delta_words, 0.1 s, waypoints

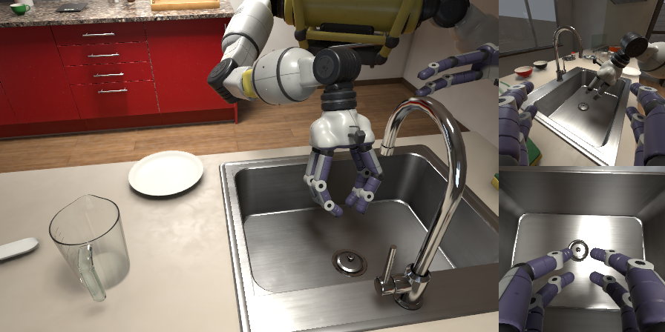R 235 614 666, 9 90 -43, -98 1 -20, 35, tips 29 -31 234, 29 30 234, -29 30 234, -29 -30 234. L 540 394 809, -75 25 -61, -63 0 78, 202, tips 29 117 235, 29 -117 234, -29 -117 234, -29 117 234. Camera 1454, 0 60 80, 100 1 0

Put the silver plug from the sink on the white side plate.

R right 23 down 36 near 32 tipnear 5 ccw 1 tipright 2 open 1i500501500m500501500r500499500 L right 0 tipaway 0
